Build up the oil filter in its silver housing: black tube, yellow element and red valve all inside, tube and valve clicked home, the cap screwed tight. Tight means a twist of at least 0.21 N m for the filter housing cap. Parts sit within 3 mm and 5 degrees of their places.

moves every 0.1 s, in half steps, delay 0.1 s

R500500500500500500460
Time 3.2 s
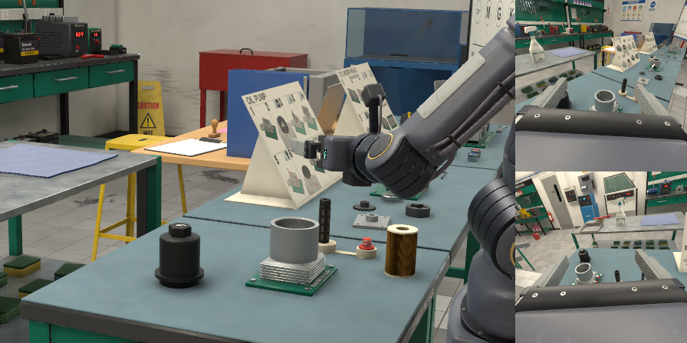C512 R588542661401511500501510599110e671503595 L527557576471508595596506529110e596495511

R497506500498498496460
R496516502495494490460
R493528502492490482460
R490540502489486476468
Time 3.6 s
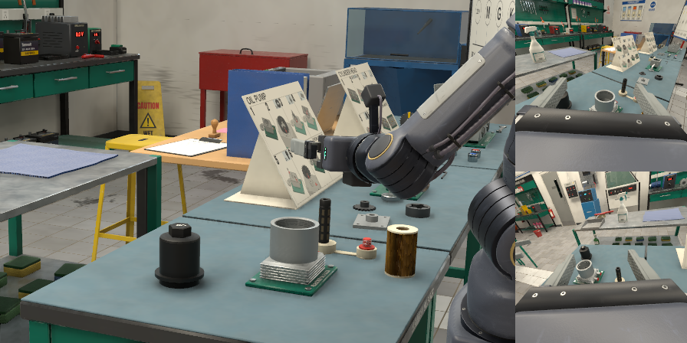C512 R587545661402518495498513599071e670502598 L527557576471508595596506529110e596495511

R487546502488484472500
R486550503489482468500
R487550505490484466500
R489552506492484468500
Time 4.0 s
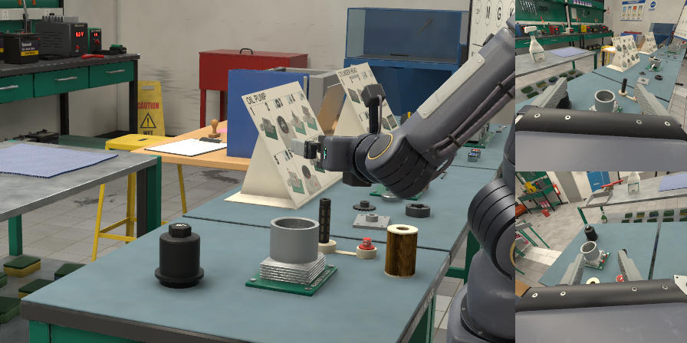C512 R584555662409538481490523597054e666497609 L527557576471508595596506529110e596495511

R488552508495486468500
R485552510497486465500
R482550511500486465500
R481552512502486466500
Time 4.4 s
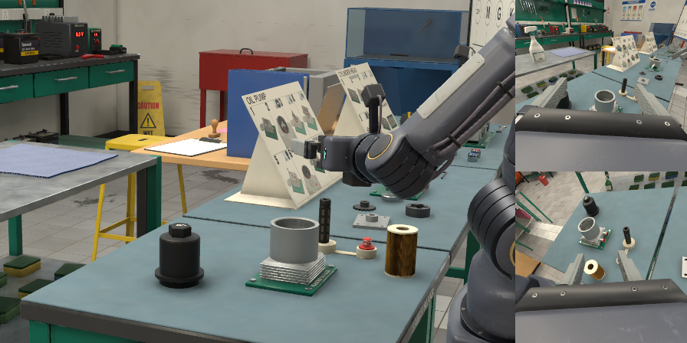C512 R581566664424558471486529595054e661495622 L527557576471508595596506529110e596495511

R477550516504488466500
R471548520509488467500
R461546521514488467500
R451546520517490470500
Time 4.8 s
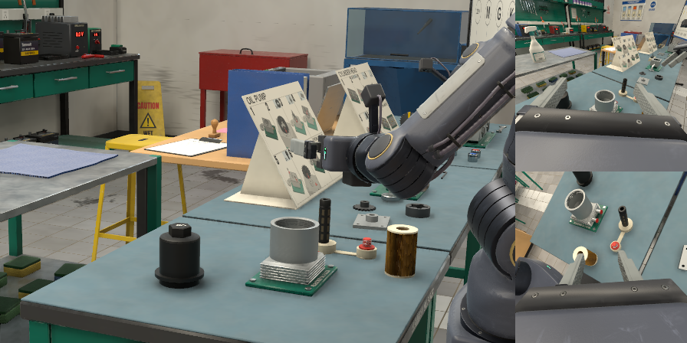C512 R574577668444576469484527595054e656495637 L527557576471508595596506529110e596495511

R438542519520490472500
R426538518524490474500
R411532513526490478500
R403526505528490485500
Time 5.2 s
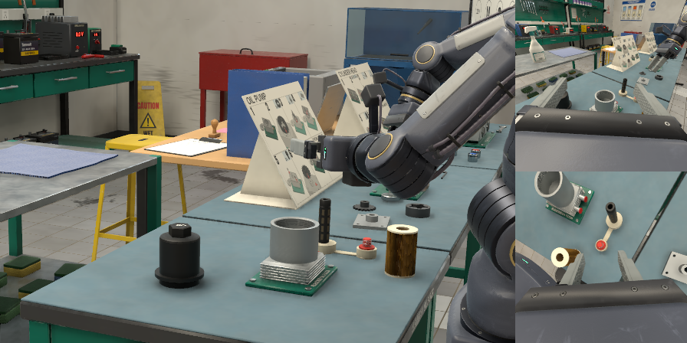C512 R559585672462590478481515597054e646499656 L527557576471508595596506529110e596495511

R402528497526492489500
R408534491522494493500
R436538490515496498500
R463538493508498500500
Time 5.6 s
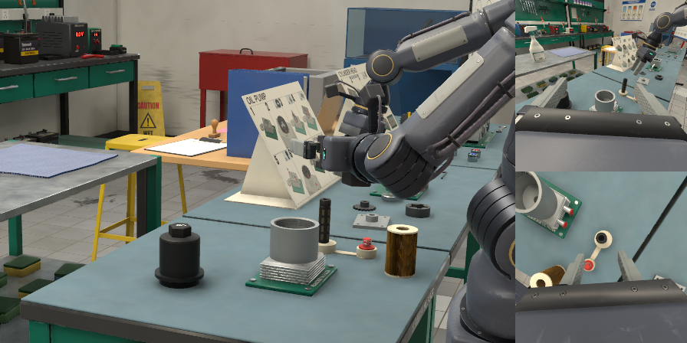C512 R540592670468594491476501597054e629504666 L527557576471508595596506529110e596495511

R487528496
R499512499
R503502500
hold
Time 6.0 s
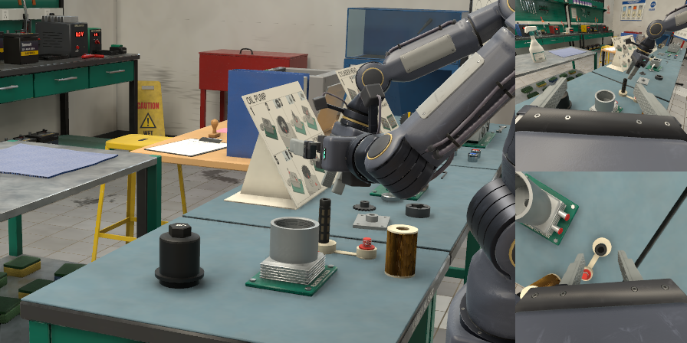C512 R538596670468594492476500597054e626505667 L527557576471508595596506529110e596495511

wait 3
R504498498
hold
hold
R501500499500500500484
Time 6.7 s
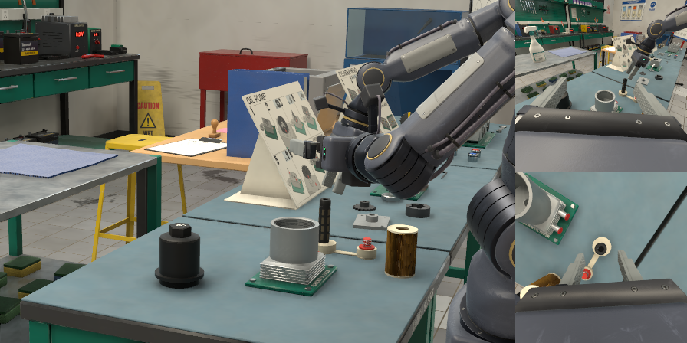C512 R538596670468594492476500597054e627505667 L527557576471508595596506529110e596495511

R497514497
R493532496
R488548495
R484550494
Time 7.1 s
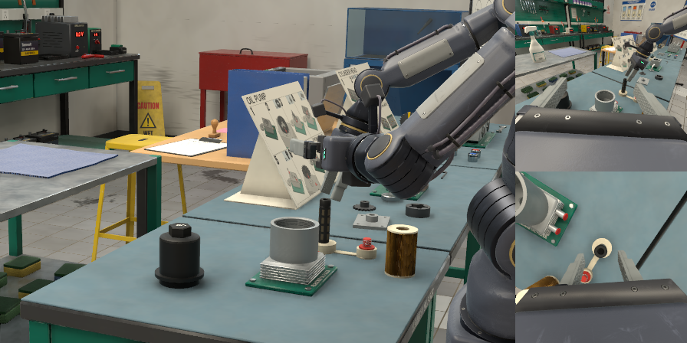C512 R537602670468594492476500597053e623507669 L527557576471508595596506529110e596495511

R487542493e471520517
R490530496
hold
hold
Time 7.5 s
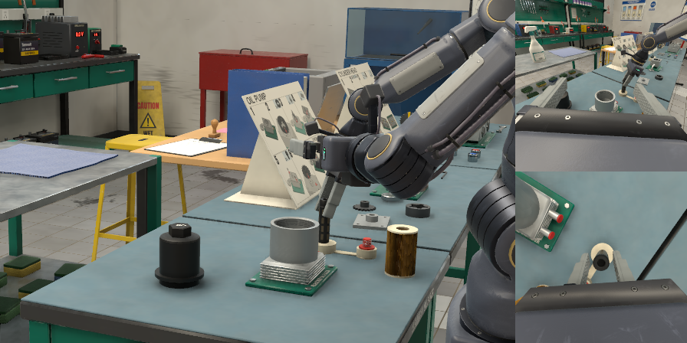C512 R534609669468594492476500597038e618510671 L527557576471508595596506529110e596495512

R503498500
R501500499500498500462
R501500499
hold
hold
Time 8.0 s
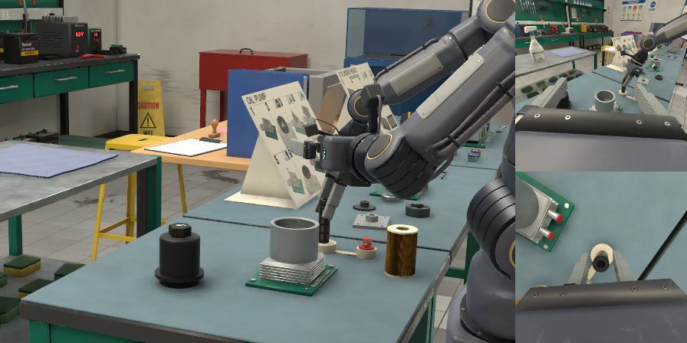C512 R534609669468594492475500597037e618510671 L527557576471508595596506529110e596495511

hold
hold
R501486499
R501462499500498500500
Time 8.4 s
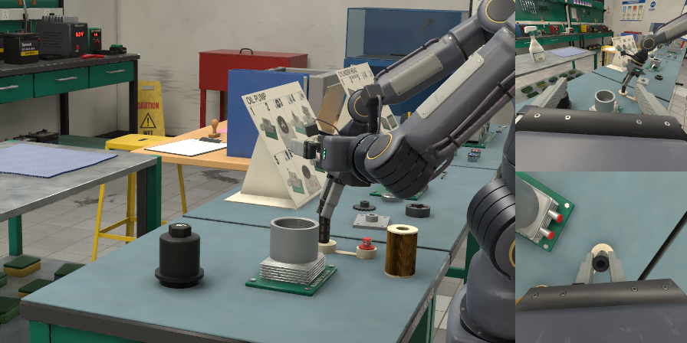C512 R534609669468594491475500597022e618510671 L527557576471508595596506529110e596495511

R500436492500494500500
R495416479501488499500
R484410455500484500500
R475424433500482500500
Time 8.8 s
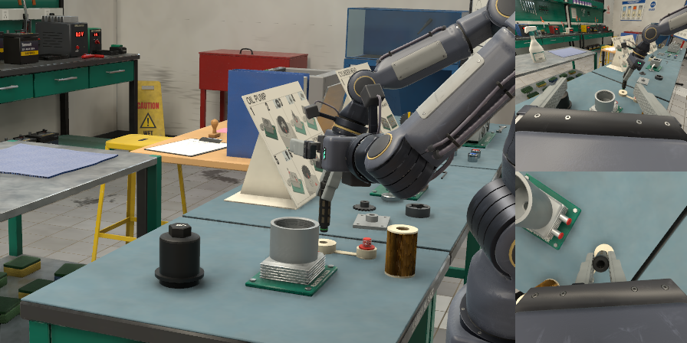C512 R533595666469595490469500595022e622506667 L527557576471508595596506529110e596495511

R467440415500480500500e481496488
R464458404500478500500e467502491
R464468401500478500500e459504489
R462468397500478500500e453504483
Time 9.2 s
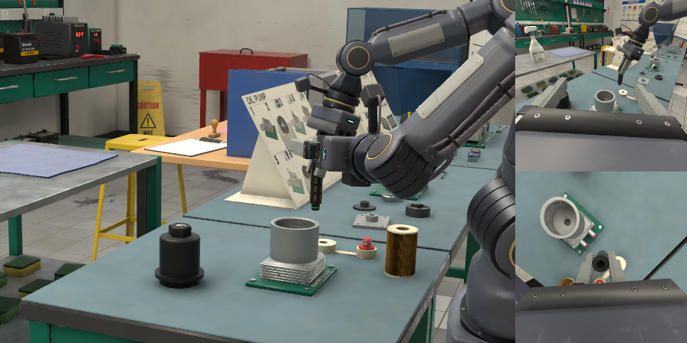C512 R526584648471595486456500590022e616506664 L527557576471508595596506529110e596495511

R464468401500478500500e451506482
R464470404499480501500e450508481
R472486425499484501500
R486512457
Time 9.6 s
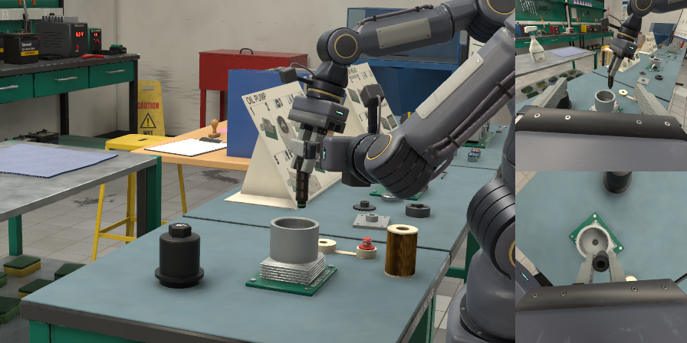C512 R518578628473594481443500582022e606507660 L527557576471508595596506529110e596495511

R497522483500496500500
hold
hold
L503498500
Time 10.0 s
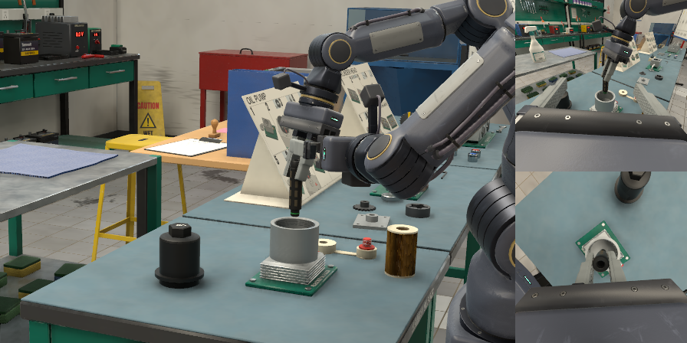C512 R517581624474595480440500580022e604508660 L527557576471508595596506529110e596495511

hold
R503514500
R503538503499500501500
R503558503
R504564501
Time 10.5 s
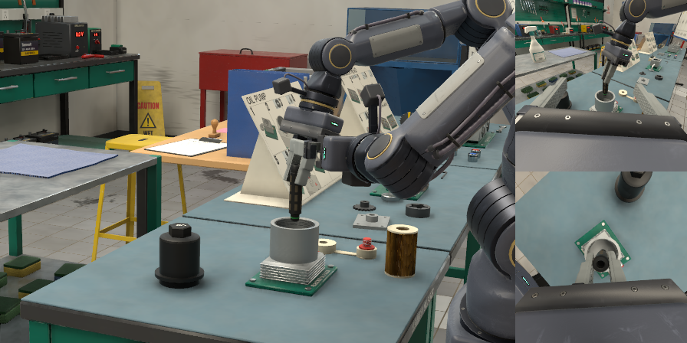C512 R517586624474594480440500580022e603509661 L527557576471508595596506529110e596495511

R503556500
R503538500
R503526500
R501524501e492510509
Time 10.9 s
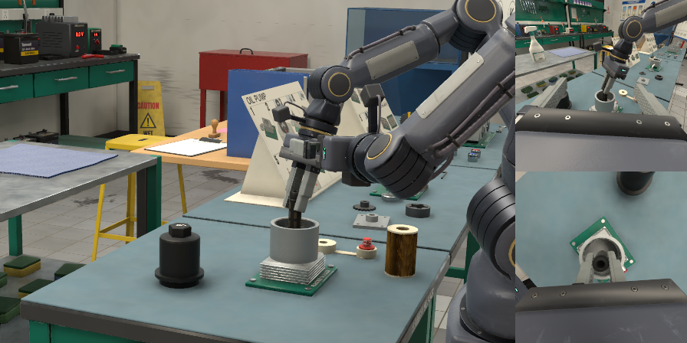C512 R517596624474594480440500580022e600511661 L527557576471508595596506529110e596495511

R503526500e490510507
R503526500e490506499
R503530500e488504495
R503532500
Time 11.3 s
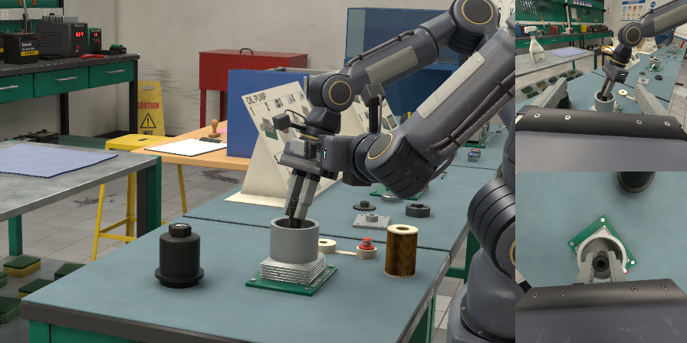C512 R517599624473594480440500580022e599511662 L527557576471508595596506529110e596494511

R503526500
R503514500
R503506500e498498490
R503498500
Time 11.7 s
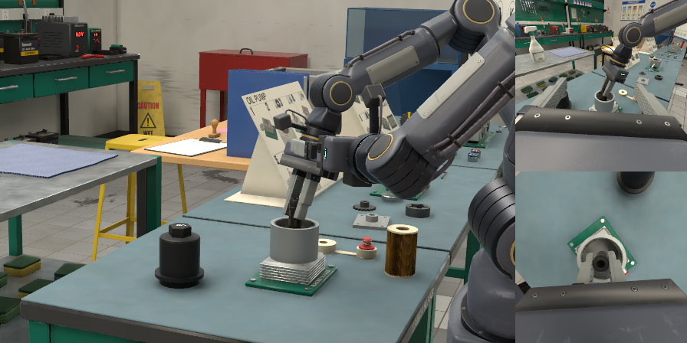C512 R517599624472594479440500580022e600511661 L527557576471508595596506529110e596495511

R503494500
hold
hold
R503494500501500499522
hold
